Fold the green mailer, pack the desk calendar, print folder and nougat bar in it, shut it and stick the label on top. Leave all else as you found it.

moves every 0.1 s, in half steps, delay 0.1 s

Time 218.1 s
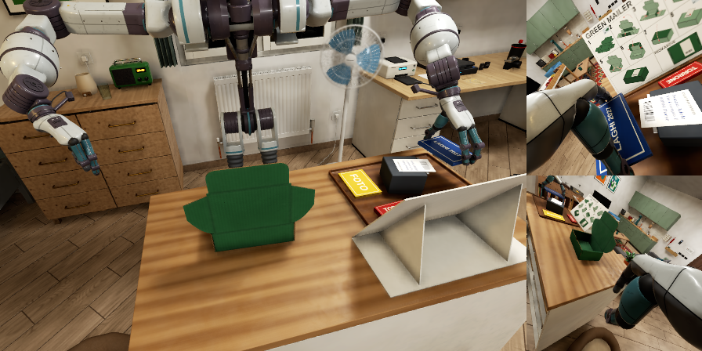C535 R368611425515598491578482440024t521527653i522589654m508555593e304525544 L645628461501600498468502595119t522527645i530361649m505361650e645530592

L414490469500524500500
L401500466500528502500i499517505
L397500466500532502500
L395502466500532500500
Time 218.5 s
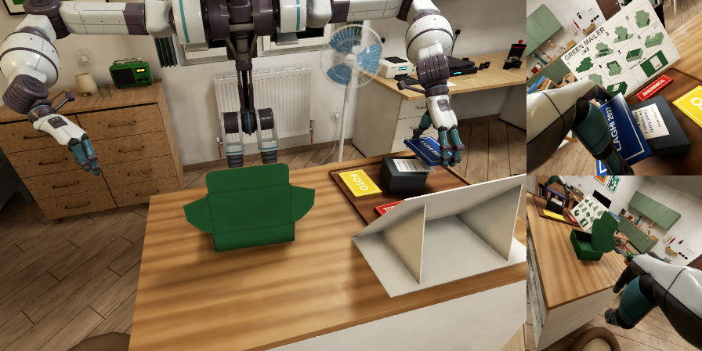C535 R368611425515598491578483440024t521527653i522589654m508555593e304525544 L626626454500600498486502599119t522526645i530361649m506361649e646534589

L393502464500532500500
L395502464502534502500
L395500464502534502500
L395500464500534502500
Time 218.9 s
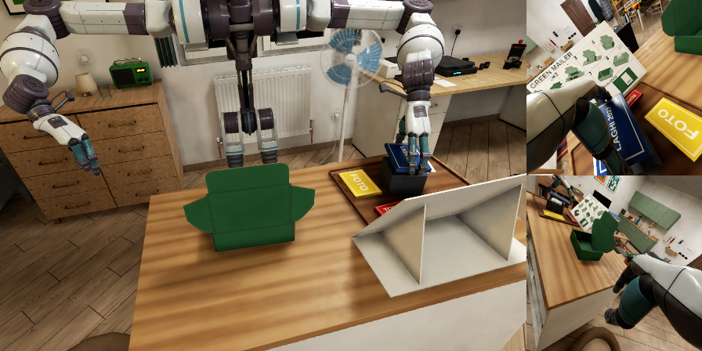C535 R368611425515598491578483440024t521527653i522589654m508555593e304525544 L602626446500600498513502599119t522526645i530361649m506361649e645551578

L393500466500534502500e489562440
L393500466500534502500e485560434
L393500464500536500500e479562428
L395500464500536500500t498494502i499518506
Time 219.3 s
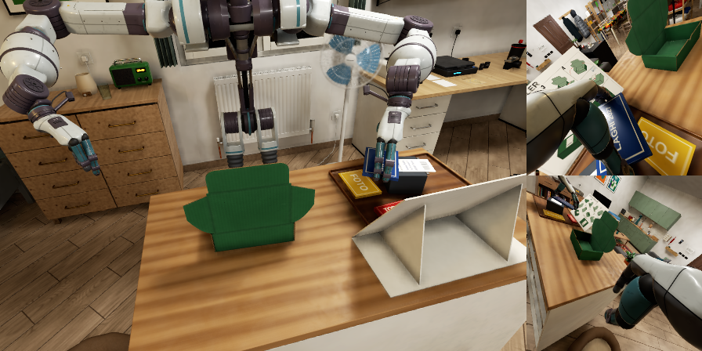C535 R368611425515598491578483440024t521527653i522589654m508555593e304525544 L579626439500600499538501592119t522526645i530361649m506361649e642564564

L395500464500534502500
L395502466502534502500
L395500464500536502500
L395500464500536500500
